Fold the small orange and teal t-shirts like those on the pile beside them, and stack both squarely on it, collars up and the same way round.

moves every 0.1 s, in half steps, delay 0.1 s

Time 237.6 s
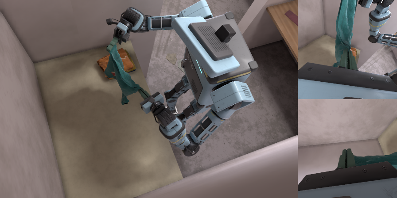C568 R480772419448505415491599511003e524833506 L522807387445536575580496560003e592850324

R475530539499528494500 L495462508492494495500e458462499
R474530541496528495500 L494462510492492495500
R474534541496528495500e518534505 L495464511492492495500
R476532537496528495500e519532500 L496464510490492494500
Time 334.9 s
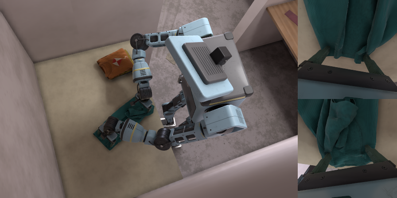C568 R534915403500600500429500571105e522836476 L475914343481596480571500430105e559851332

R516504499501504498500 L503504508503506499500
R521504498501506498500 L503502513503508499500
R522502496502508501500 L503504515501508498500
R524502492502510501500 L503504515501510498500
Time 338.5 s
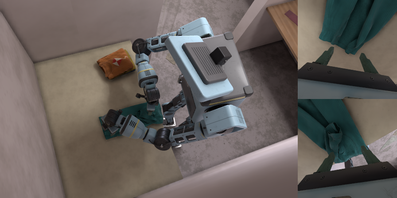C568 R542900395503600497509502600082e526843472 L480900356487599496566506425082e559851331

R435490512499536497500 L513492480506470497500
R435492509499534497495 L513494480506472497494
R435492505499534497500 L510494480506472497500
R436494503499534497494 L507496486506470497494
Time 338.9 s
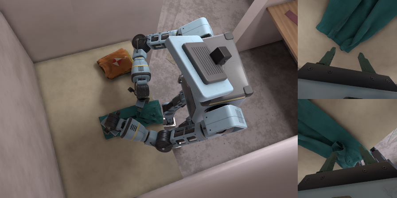C568 R530898397505600496533502595071e525841476 L482899352490600499579507440071e561852329

R438496497497534496500 L507498490506470497500
R440498494497536496494 L505498496506472497495
R443500489499534497500 L503500499506472497500
R445502485498532499495 L502502501507472495494
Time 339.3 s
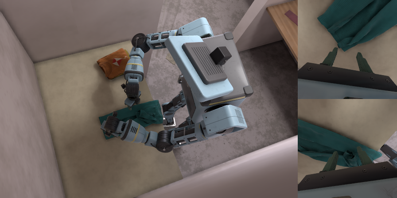C568 R515897396506600493559502581059e525840476 L483898350493600502592507462060e561853329

R443502484498532499500 L501504503507474495500
R441504483499534497494 L499504502506472497495
R439506482499534497500 L501506503505472498500
R440508480498534499495 L501508503506472497494
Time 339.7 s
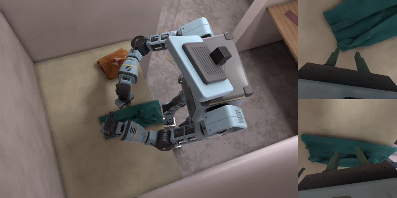C568 R502898392506599491578501563048e524840470 L484899351495600506598506482049e561854331

R439510480498534499500 L500508504506472497500
R437512479499534497494 L499510506506472497495
R435514478499532497500 L498512508506474497500
R434514475496532498495 L498514508506474497494
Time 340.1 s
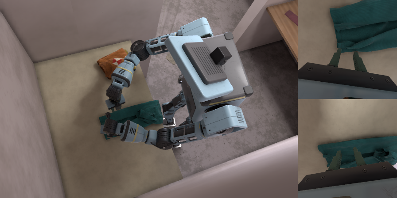C568 R490900388505599489590500544037e523839463 L483901352496599510600504501038e561854333

R433516472498534499500 L497514510506472497500
R437516474498532499500 L499514511506474497500
R461510484498518499500 L499510506504484497500
R487504495499506502500
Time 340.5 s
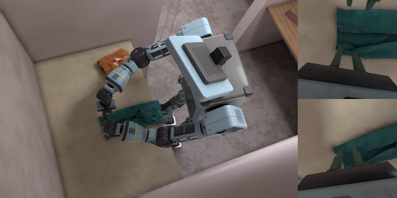C568 R476904383505599486598499522032e524836447 L483904354497599514598500521032e561854336

hold
hold
hold
B503495507
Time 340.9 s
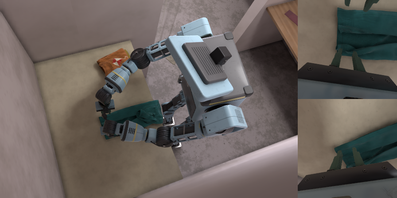C568 R476904383503599486598500521032e524836448 L483904354497599514598500521032e561854336

B508487518
B512479528
B514475533
B514476532
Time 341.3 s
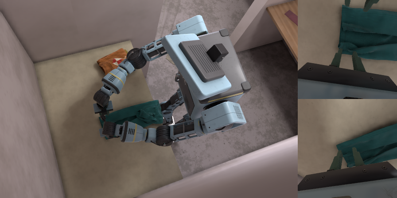C568 R471904379504599486596500528032e514836448 L481904351496599513596500528032e560854339

B511481525
B505490514
hold
hold
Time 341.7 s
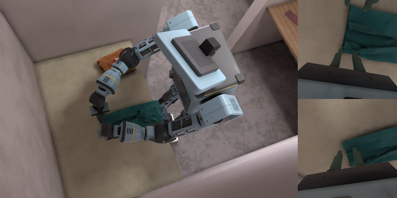C568 R469904377505599486594500533032e508836447 L479904349495599513594500533032e559854341

hold
hold
hold
hold
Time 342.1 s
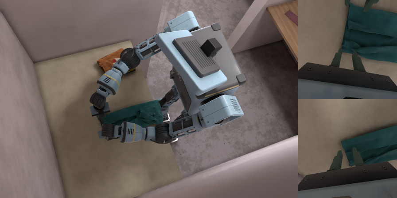C568 R469904377505599487594500533032e509836447 L480904349495599513594500533032e560854341

hold
hold
Le499496484
Le499492470
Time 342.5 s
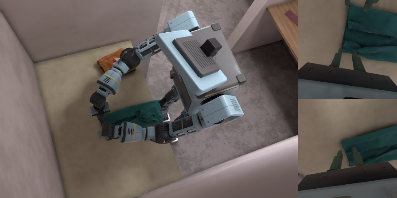C568 R469904377505599487594500533032e509836447 L480904349495599513594500533032e559854339

Le499488466
Le498486467
Le497484469
Le497484469
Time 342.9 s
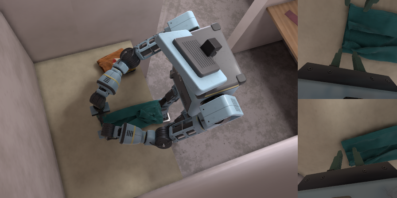C568 R469904377505599487594500533032e509836447 L480904349495599513594500533032e559851332

Le496482471
hold
hold
hold
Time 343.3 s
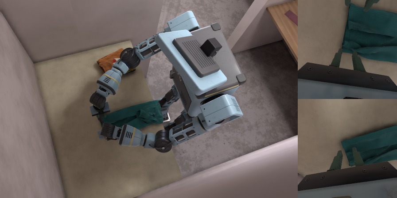C568 R469904377505599487594500533032e509836447 L480904349495599513594500533032e559848329

R500514500 L500512500
R502526501 L501526498
R503532499 L504532498
R501530498 L503530499
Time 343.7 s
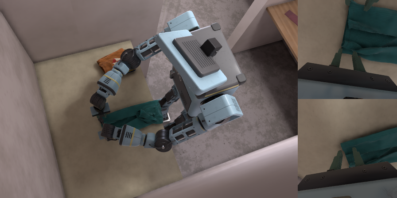C568 R469908377505599487594500533032e509837446 L480908349496599513594500533032e559849329

R502532501 L501530498
R502530501 L501528498
R500518500 L500518500
R500506500
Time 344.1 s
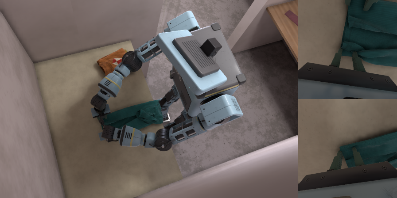C568 R470914377505599487594500533032e512839443 L480914349495599513594500533032e559850331

hold
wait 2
R500502500 L500502500
R500506500 L500504500
R501508498 L500506500
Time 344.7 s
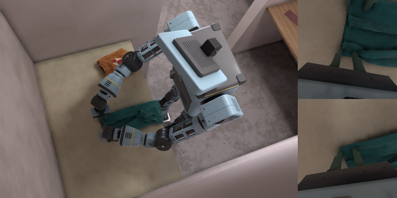C568 R470915377505599487594500533032e512839443 L480914349495599513594500533032e559850331

R501506498 L500506500
R500506500 L500506500
R500508500
hold
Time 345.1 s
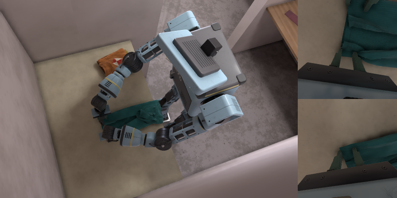C568 R470916377505599486594500533032e513839442 L480915349495599513594500533032e559850332

R501506498502500501491 L502506501500498500492
R503506499 L503506502
R504506501500500500494 L504506501500500500490
R505506503 L504506501
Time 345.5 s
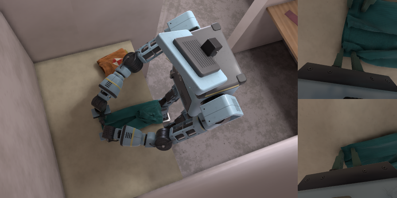C568 R470916377505599487594500533018e513839442 L481915349495599514594500533020e559850331

R505506503500500500493 L506506502500500500490
R508506503 L506506502
R506506502500500500496 L507506500498500499497
R508506503 L507506500
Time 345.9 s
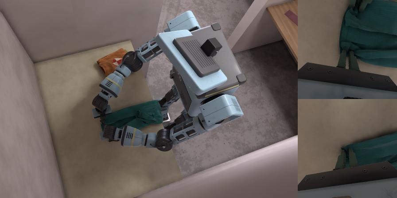C568 R472916377505599487594500533005e512841445 L482915350495599514594500533004e561852331

R507506505500500500495 L506506502500500500495
R508506503 L508506503
R508506503 L508506503
hold
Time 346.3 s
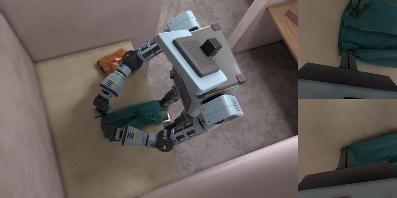C568 R473916377504599487594501533002e512842447 L483915350495599514594500533002e562853330

R503508502
L503508499
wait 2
R505494503498500503500 L509496501496500502500
R511482505497500508500 L512484503494500508500
R513474506497500512500 L514476505494500513500
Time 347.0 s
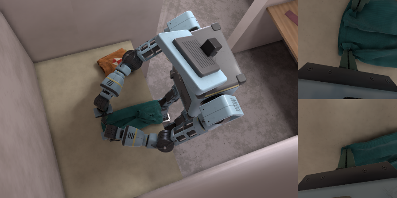C568 R473915378502599486594503533002e511843451 L484914350493599512594502533002e565855328

R517470507497500512500 L515472506494500513500
R522472507495500514500 L520474506495500514500
R523472509493500517500 L522474507495500518500
R528472509494500520500 L527472511494500520500
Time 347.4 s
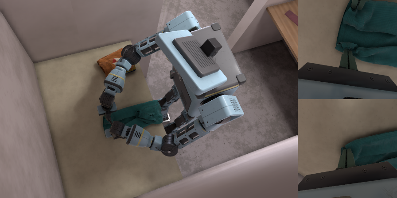C568 R477909379493598483594512533002e510844459 L487909351484598508594513533002e570858324

R534472511494500520500 L533472513492500519500
R539472514494500520500 L539470514492500519500
R539474514493500517500 L539472514495500518500
R526486508496500509500 L525484510497500512500
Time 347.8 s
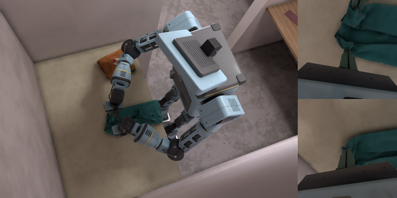C568 R484902382478595478590529532002e510846470 L494902354469595503590528532002e580863319

hold
hold
R498500499
hold
